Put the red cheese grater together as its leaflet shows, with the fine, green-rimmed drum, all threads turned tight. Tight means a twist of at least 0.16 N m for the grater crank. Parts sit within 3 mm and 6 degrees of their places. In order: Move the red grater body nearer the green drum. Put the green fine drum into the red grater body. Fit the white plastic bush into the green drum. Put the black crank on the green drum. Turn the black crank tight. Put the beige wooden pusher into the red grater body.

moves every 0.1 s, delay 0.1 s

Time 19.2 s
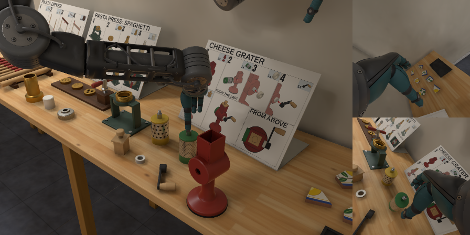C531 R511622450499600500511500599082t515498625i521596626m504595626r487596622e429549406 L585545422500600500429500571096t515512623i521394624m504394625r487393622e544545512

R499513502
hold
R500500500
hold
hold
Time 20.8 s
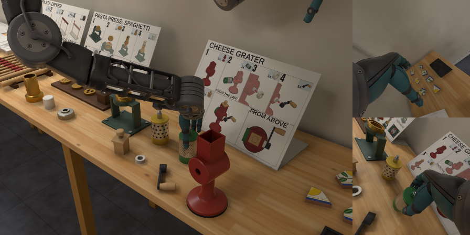C531 R511638452500600500516500599065t515508625i521587626m504588626r488588622e431553413 L585545422500600500429501571096t515512623i521394624m504394625r487393622e544545512

R500501500t500515498i500494499m500497499r500496500
R500501500t501527495i500488498m500495498r500498500
Rt502534491i500482497m500490498 L499502500
R500497500t503530493i499481498 L498503499499501501500
R500488500500501501500t503532491i499477496m501487498r500496500e498496492 L497505499499502501500
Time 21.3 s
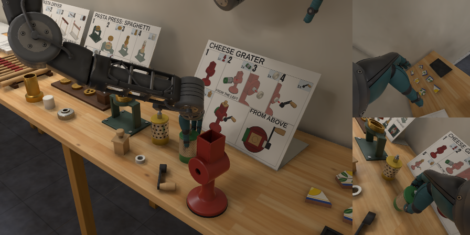C531 R511639452500600500516500599051t515516624i521582625m504583625r488580622e431553413 L585545421500600500429501571096t515512623i521394624m504394625r487393622e544545512

R501478499500503502500 L497506499499502501500
R505467495500511505500t502530492i499478496 L496507499499502501500
R508461491501520509500t502528493i499480497m500488498 L495508500499502502500
R512461486501526512500t502526494i499482497m500489498 L494509499498502502500
R514468483502528513500t502523495i499485498m500490498 L494510499498502502500
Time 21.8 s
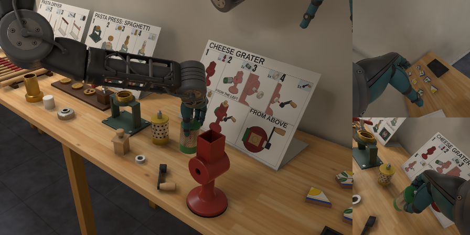C531 R512627450493600500530502595051t515516624i522582625m504582625r488576622e429551408 L583548421498600498432500573096t515512623i521394624m504394625r487393622e542547514

R513474483504528512500t502521496i499486499m501491499 L493512499498503502500
R512478483505528512500t501519497 L492512499498503502500
R512481483506528511500t501518497m501492499 L491512499498503503500
R513483483507528511500 L491513499498504503500
R511485484508528510500t501521496i499487498 L492513499498504503500
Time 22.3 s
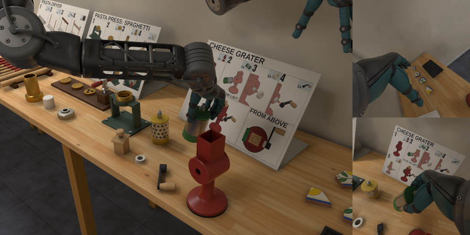C531 R518613442476596515571507570052t515515624i521581626m504582625r488576622e428549404 L579554420494600494435500576096t515512623i521394624m504394625r487393622e539550517

R510486484509527509500t501524495i499485498m501492499 L492513500497504503500
R509488484510527508500t502525495i499484498m501491499 L492513500497504503500
R509488484511528507500t502526494m501491498 L491513500498504504500
R508488484511528506500e487501498 L491513499498504504500
R508489484511528505500 L491512499497504504500
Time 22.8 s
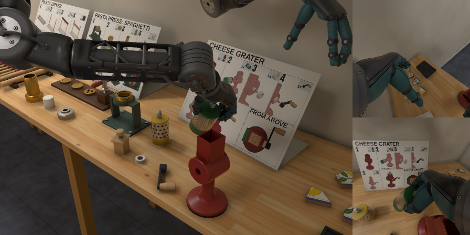C531 R524605435475587543595513529051t515515624i521581626m504582625r488576622e424549404 L575560420488599491441500581096t515512623i521394624m504394625r487393622e536552520

R508490484512527504500 L491513499497504503500
R507490485513527502500 L492513499498504503500
R507490486513528501500t502524495 L492513499498504504500
R506491486513528500500 L491513499498504504500
R506491486513528499500 L491513499498504504500
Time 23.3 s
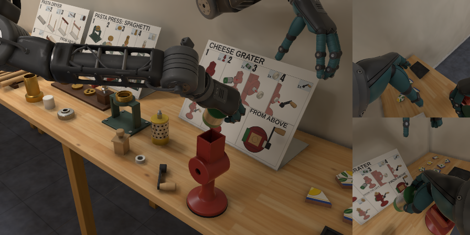C531 R529599428498573568597517484051t515516624i521582626m504582625r488576622e416551405 L570567419481597488447500585096t515512623i521394624m504394625r487393622e533554523

R506491486512528497500 L491513499498505504500
R506491486512528496500 L492513499498504504500
R506491487512527495500t502523496i499485498 L492513500498504503500
R507491487512527494500 L491513499498504503500
R508491488511528493500 L492513500498504503500
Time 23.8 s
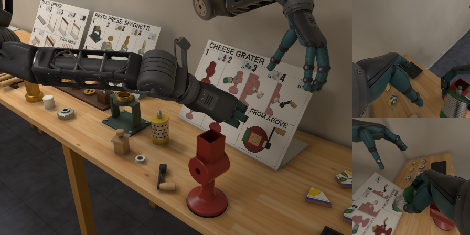C531 R533594421537556574580521444051t515516624i521581626m504582625r488576622e406556413 L565573418474595486454500589096t515512623i521394624m504394625r487393622e530556525

R508491488510528492500 L492512499499503503500
R509491487509528491500t502524495 L492511499499503503500
R509492487508528490500e506512557 L493510499499503503500
R508492489506527490500e511509560 L494510500499502502500e502500506
R505495493504521492500t502525495i499484498e514504556 L495509500499502502500
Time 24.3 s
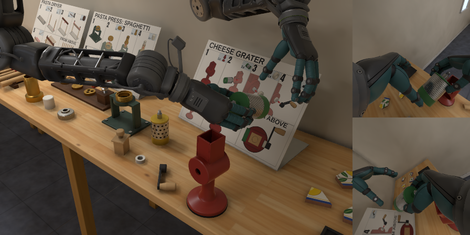C531 R539589414576536554548524416051t515515624i521581626m504582625r488576622e404563437 L561579418468594486459500591096t515512623i521394624m504394625r487393622e528557526

R504498497503515494500e514501547 L495508500
R502500499502509496500 L496506498499501501500
L496506498499501501500
L498504499499502502500
L498503500
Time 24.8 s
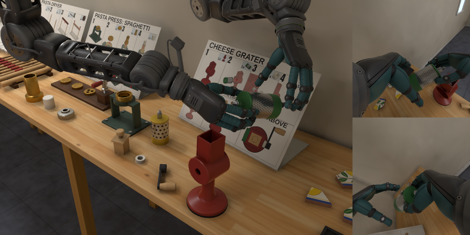C531 R541587411590525535529525408051t515515624i521581626m504582625r488576622e409564455 L558583418465593485462500592096t515512623i521394624m504394625r487393622e528557527

hold
hold
hold
L497506497t500495501i500505501m500506500r500506500
L494512495500500501500t500489501i500512501m500512500r500512500
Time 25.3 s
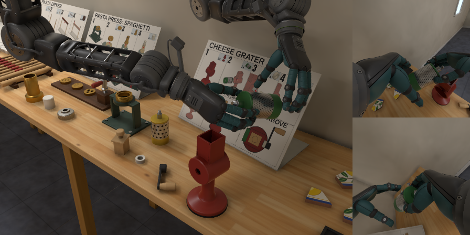C531 R541587411590525535529525408051t515515624i521581626m504582625r488576622e409564455 L558584418464592485463500593096t515512623i521394624m504394625r487393622e528557527

L493515495t500487501i500513501m500512500r500512500e498501499
L495513497t500494500i500504500m500505500r500505500e502500502
L498507499t500498500i500499500r500504500e502499503
L499503499t500492501i500505500m500503500e501499501
Lt500498500i500503500
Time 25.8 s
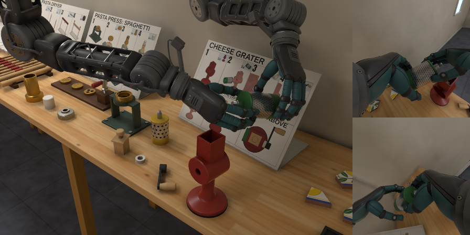C531 R541587411590525535529525408051t515515624i521581626m504582625r488576622e409564455 L555590416463592485463500593080t515500624i521406626m504405625r488406622e528558527

L500500500t500491500i500504500
Lt500498500i500504500m500505500r500506500
Lt500490500i500511500m500512500r500512500
Lt500491500i500511500m500512500r500512500
L499500500t500491500i500509500m500510500r500506500
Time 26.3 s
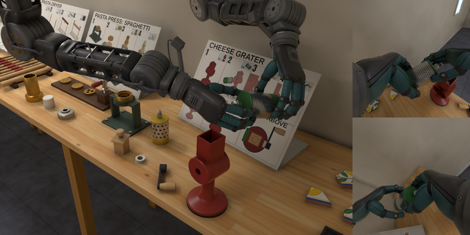C531 R541587411590525535529525408051t515515624i521581626m504582625r488576622e409564455 L555590416463592485463500593063t515491625i521414626m504413625r488414622e528557527

Lt500494499i500503499m500500499r500502500
Lt501480497i500510499m500503499r500501500
L500500500t502468492i499517497m500507498
Lm500509498
Lt503467491i499523496m500514497r500505500
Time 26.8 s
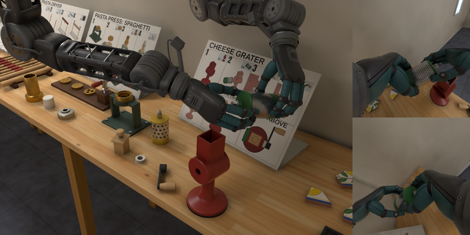C531 R541587411590525535529525408051t516515624i521581626m504582625r488576622e409564455 L555590416463592485463500593053t515485624i521418625m504417625r488421622e528557527

hold
L500501500
Lt503468492m501513498
hold
Lt503470493i500520497m501512498
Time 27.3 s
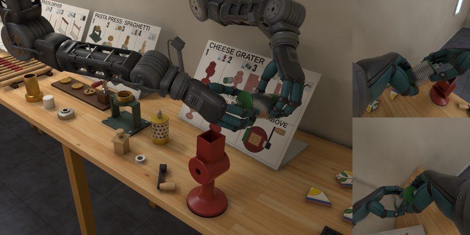C531 R541587411590525535529525408051t516515624i521581626m504582625r488576622e409564455 L555590416463592485463500593052t515485624i521418625m504418625r488425622e528557528

Lt503472494i500519497m500511498
Rt501519497i499488499m500493499 Lt502475495i500518498
R499499500t500507500i500496500m500498500 Li499517498m500510498
R497499499t500499500i500501500m500501500r500501500 Lt502476495
R491497496t500497500i500503500m500503500r500504500
R483495493t500495500i500505500m500505500r500506500 L501500500
R475493490t500481499i500516499m501516499r500520500 L505502502500499500500t502473494i500518497m500511498
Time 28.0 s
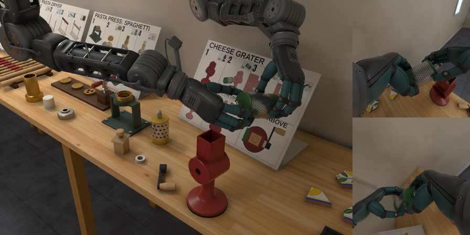C531 R539586410590525535529525408056t516513625i521584626m503585625r488578622e407564455 L555590416463592485463500593052t515486624i521419625m504418625r488425622e528558528

R471492489500499501500t500481500i500514500m501520500r500519500 L509505505500498499500t502471494i500519497
R467494487499499502500t500487500m500510500r500515499e466496482 L508514510501496498500
R464496485498499504500m500501500r500506499e463494479 L502524513502494497500
R458504484497498506500e460491478 L496537517502491495500
R454510484496497508500e458487479 L494544521503488494500
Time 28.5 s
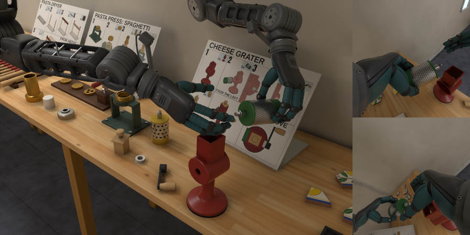C531 R523583403588530536529524408090t515494625i521599626m504600625r487599621e392562448 L558597420467593484457500590052t515486624i521419625m504419625r488425622e526558531

R452517486494496511500e459484481 L491549523504486493500
R454520491492496514500e462483484 L490548521505486493500e477506518
R458525497491495516500e468485491 L489544518504488494500e485504515
R462529505489494518500 L490537514504490495500e492502511
R468532515488493519500 L490525507502493496500t502472494e494501505
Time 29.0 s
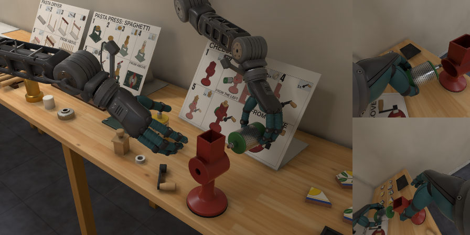C531 R499594399576554537531519407090t515494625i521599626m504600625r487599621e373555440 L554621430481597485438500578052t515486624i521419625m504419625r488425622e515562540

R474533524487494520500 L492513501501496497500e497500501
R484532531488495518500 L496504499501498499500e499500499
R493529534490495514500
R499520528492496510500
R501512519495497507500
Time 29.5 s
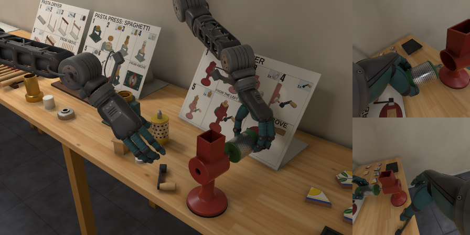C531 R488611412553580529536510407090t515494625i521599626m504600625r487599621e369554451 L551627431485598486433500574052t515486624i521419625m504419625r488425622e513562541

R502505509497499503500
R501502503499500501500
hold
hold
hold
Rt500499500i499501500m500494500r500499500
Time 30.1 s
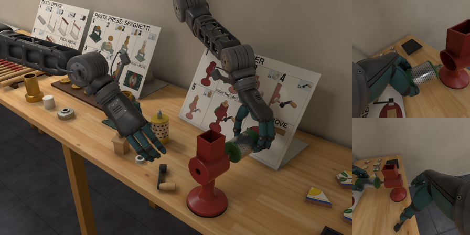C531 R489613415549583527537508407090t515494625i521599626m504600625r487599621e372554457 L551627431485598486433500574052t515486624i521419625m504419625r488425622e513562541

Rt499497499i497504499m500476494r500482499
Rt500495499i496505499m501454474r501453484
Rt500495498i496505498m502455458r502445459
Rt500496499i497503499m501472459r502463448
hold
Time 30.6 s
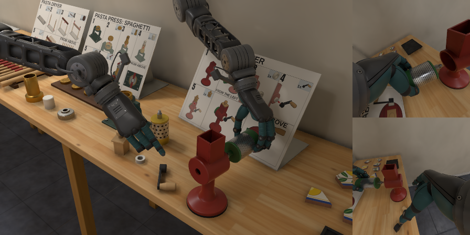C531 R489613415549583527537508407072t515489623i517603625m505549591r489545593e372554457 L551627431485598486433500574052t515486624i521419625m504419625r488425622e513562541

Rr501499484
Rm500499496
R500501501t500505501i500494501 L499500499
R499504504499499503500t500512501i500488501 L494499494
R497508509497498506500t500514501i500488501 L487498488e500500493
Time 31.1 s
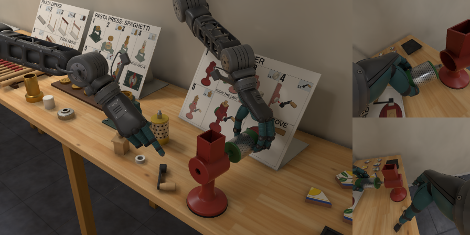C531 R488614416549583527537508407066t515491624i515600626m506544574r490540567e372554457 L551627431485598487433500574052t515486624i521419625m504419625r488425622e513562541

R495514517495497509500t500513500i500492499 L484497485e505499493
R494520525494497511500t500512500i500491499 L486498486e509498494
R493526530492496514500t500504500i500498500r500500499e506501512 L488499489e507499494
R492528532491495516500t500515500i500486500m500500498r500500498e505503500 L489499490e505499495
R491529532489494518500t500504500i500496500m501500500r500500499e507504498 L488500489e506499495
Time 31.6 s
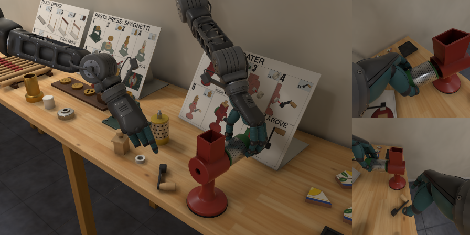C531 R485624426530593519541505409042t515508624i515587626m506544574r490540566e374555463 L544626424485598487433500574052t515486624i521419625m504419625r488425622e515562537

R492529533489494518500t501516499i501484499m500500498r500501498e511505500 L487500489499501500500e507498493
R492530534489495517500t500497500i500502500m500500501r500500501e514506496 L486500488e503499492
R492530532490495516500e516508490 L485499487e502499490
R491529530491495514500i499507500e517509487 L487499488e503499491
R492527526492496512500m500500501e517507493 L490500492e503499493
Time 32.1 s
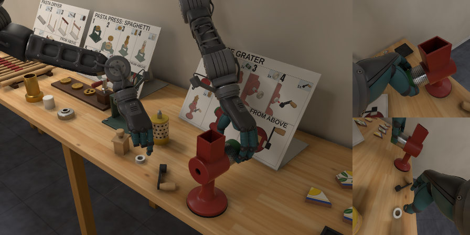C531 R479639442500600502549502413033t515514624i515580626m506544574r490540566e380557461 L536626418485598486434500575052t515486624i521419625m504419625r488425622e517562533

R493522519494497509500e515505501 L492500493e501499494
R496515512496498506500 L492499493
R499508505498499503500
R500503502
hold
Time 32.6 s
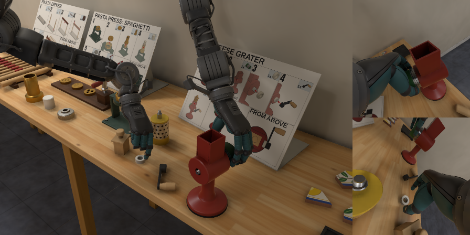C531 R476648449489599493552500415035t515512624i515581625m506544574r490540566e387560461 L533626415485598486434500575052t515486624i521419625m504419625r488425622e517561530

R499500500500500500500 L500500500
hold
R500500500
R500501500t500506500i500495500 Lt501479496i499514498m501508498
R500507500 Lt500493500i500505500m500503500
R499513500i500495500 L500500500500499500500t500501500i500499500m500499500r500499500
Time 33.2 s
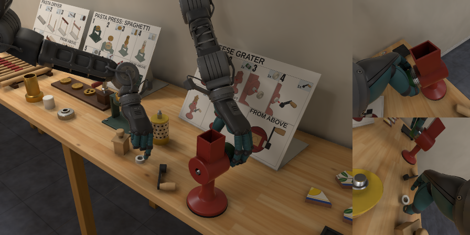C531 R476648449489599493552500415032t515515625i515579625m506544574r490540566e387560461 L533626415485598486434500575053t515486624i521419625m504419625r488425622e517561530

R498516499t500503500i500497500 L503499503501497500500t500503500i500497500m500497500r500496500
R498515499t501513498i502486498m500500498r500501498 L506499506502495499500t500504500i500495500m500495500r500494500e504499502
R499509499t500505499i500494499m500500499r500500499 L508499507503494499500t500509500i500491500m500491500r500487500e508498502
Rt500499500i500502500m500500501r500500501 L508499506503495498500t500507500i500495500m500494500e507498501
Rt499494501i499507501m500500501r500500501 L505499503501496499500t500503500i500499500m500499500e503499500
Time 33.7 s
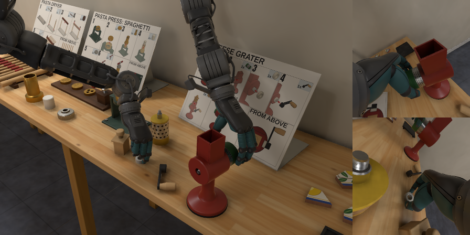C531 R475654449489599493552500415017t516524623i516569624m506543573r490540565e389561460 L536625417486598488429499570068t515494625i521411626m504411625r488415622e519561531

hold
L501500501500500500500
hold
L500500500
Rt500507500i500495500 Lt500494500i500505500m500506500r500506500
R500501500t500512500i500488500 L499500499t500488500i500511500m500512500r500512500
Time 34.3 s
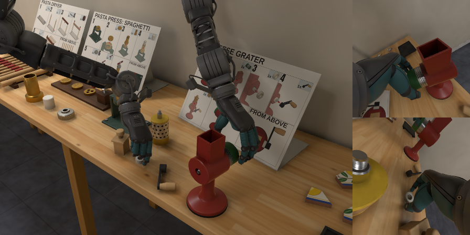C531 R475654449489599493552500415025t515519624i515575625m506544574r490540566e389561460 L537625418488599488427499569069t515495624i521411626m504412625r488411622e519561531

R500502500t500511500 L498500499t500488500i500511500m500512500r500512500
R500502500t500505500i500495500 Lt500499500i500500499m500501500r500505500
Rt501504499i501496499 L498500499t501494499i500503499m500498499
Rt502512496i502489496m500500497r500500498 L497500497t501486498i499508499m500499499
R499499500t502519494i502481494r500500497 L495500495t501481497i499511499m500503499
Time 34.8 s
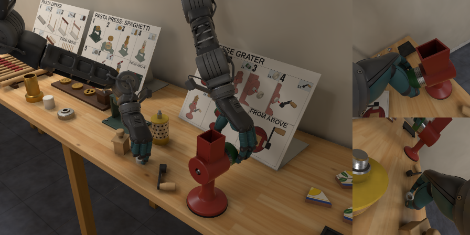C531 R475654449489599493552500415013t514527625i515568626m506543574r490540566e389561460 L536625417488599488427499569054t515488625i521417625m504420625r488423622e519561531

R500489499501500500500t502520494i502481494m500500497r500500497 L494500494t501484498
R501477496503501499500i503481494m500500497r500500497 L493500494t503481497i500516498m500506499r500504500
R504467485509504496500m500500497r500500497 L493499494
R507462472516506493500i503481494m500500497r500500497e479496482 L495500494i499517499m500504500
R511465460521507490500m500500497r500500497e482497472 L497500496
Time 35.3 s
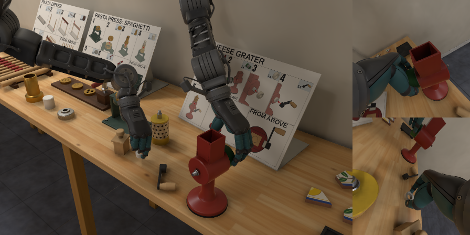C531 R476647447491600499550504413011t515529624i516566625m506544569r490541561e385559460 L533625415488599488427499569048t514484624i522417625m504426624r488425622e517561528

R514472454524508488500e488498466
R515480454525508487500m500500497r500501497
R514485456525508486500
R513490458525509485500
R512492459525509485500m500501498r500501499
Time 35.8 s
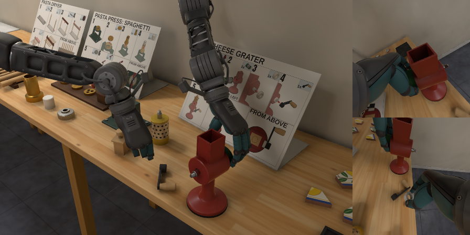C531 R483633427513591538542530414011t515529624i515566625m506544565r490541557e379558443 L532625414488599488427499569047t514485624i521418626m504428624r488426622e517561527

R512494460525509484500
R513495460524509483500
R513497461524510483500
R514498460523510483500
R516499459522510482500
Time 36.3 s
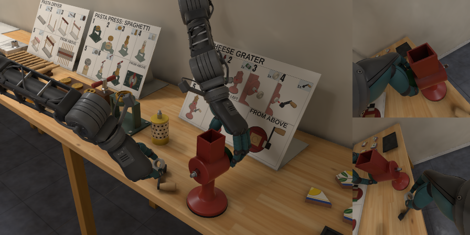C531 R491629407543560568541554426012t515529624i515566625m506545563r490542556e381556426 L532625414488599488427499569047t514485624i521418626m504428624r488426622e517561527

R519500460521509481500
R521500467519508482500
R521500477516507484500
R518500492510505489500
R513501503505503495500
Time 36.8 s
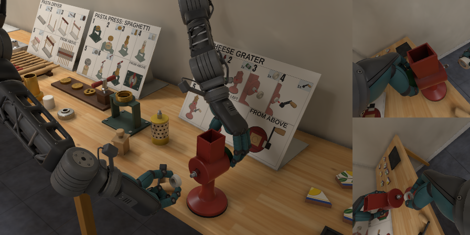C531 R501627389566518573549564441012t515529624i515566625m506545563r490542556e399559421 L532625414488599488427499569047t514485624i521418626m504428624r488426622e517561527

R507501505
Rt500519494r499501500
R501499500500500500500
hold
R500500500
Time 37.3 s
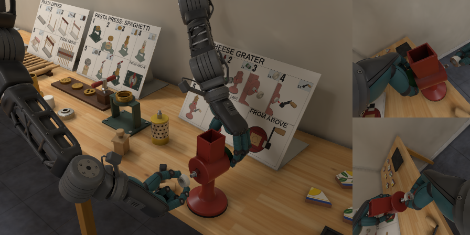C531 R505627390568511572551564442012t515529624i515566625m506545563r489543556e403560422 L532625414488599488427499569047t514485624i521418626m504428624r488426622e517561527

hold
hold
R504500504
R507500508500501499500
R509500510
R508501508
